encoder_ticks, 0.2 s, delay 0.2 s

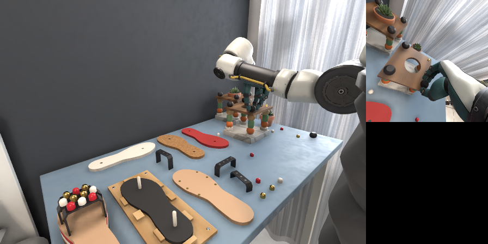R joints 28 5 74 -34 -106 92, 477 -375 148, 0 0 -100, -23 -97 0, 21, tips 15 28 125, 24 64 125, 6 64 125, -10 43 56, -22 41 51. Torso joints 439. Base. Camera 129 296 346, 70 -63 -33, -68 -73 -4
2365,2104,2893,1666,837,3097,21,15,28,125,24,64,125,6,64,125,-10,43,56,-22,41,51,439,0,0,2048

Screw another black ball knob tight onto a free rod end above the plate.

2198,2180,3146,1856,1069,2608,27,14,25,125,24,67,125,6,67,125,-11,42,57,-21,41,51,439,0,0,2048
